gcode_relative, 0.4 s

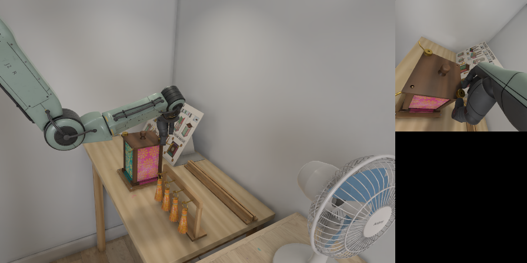R 596 224 194, 2 4 -100, 20 98 4, 17, tips 22 31 128, 23 82 131, 8 52 90, -13 49 80. Base. Camera 340 -715 660, 37 84 -39, 93 -36 10

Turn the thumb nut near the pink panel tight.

G91 G1 X-0.4 Y1.8 Z-1.8 A-0.2 B-0.1 C30.0 S13.4
M100 (thumb) -0.1 4.8 -0.4
M100 (index) 0.4 -5.0 0.0
